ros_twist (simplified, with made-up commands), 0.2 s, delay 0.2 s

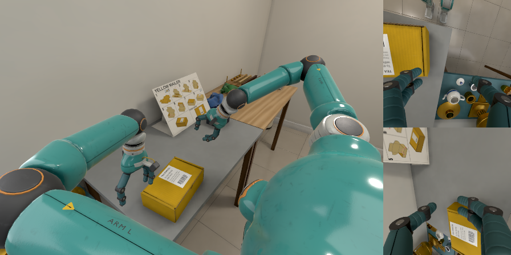R 504 -252 196, 56 7 -83, -82 -10 -56, 39, tips 0 -29 146, 12 27 147, -12 28 146. L 485 119 176, -3 14 -99, -18 97 14, 96, tips 0 57 146, 12 -56 147, -12 -56 147. Base. Camera 91 332 679, 53 -65 -54, -77 -64 2

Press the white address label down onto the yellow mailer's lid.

finished: true
